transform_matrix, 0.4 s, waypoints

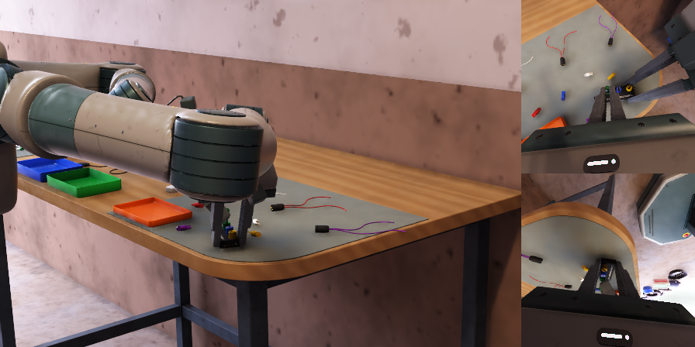R 409 -316 861, 26 47 -85, -87 49 0, 35. L 437 -262 888, 52 -31 -80, -51 -86 0, 9. Camera -520 -1438 1333, 65 72 -24, 74 -67 -3
right matrix: -0.413 -0.874 0.256 0.409 -0.738 0.486 0.468 -0.316 -0.533 0.005 -0.846 0.861; gripper: 0.035
left matrix: 0.686 -0.513 0.516 0.437 -0.410 -0.859 -0.308 -0.262 0.601 -0.001 -0.799 0.888; gripper: 0.009

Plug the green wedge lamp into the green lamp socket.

right gripper: 0.000
left matrix: 0.686 -0.513 0.517 0.436 -0.410 -0.859 -0.308 -0.262 0.601 0.000 -0.799 0.877; gripper: 0.000
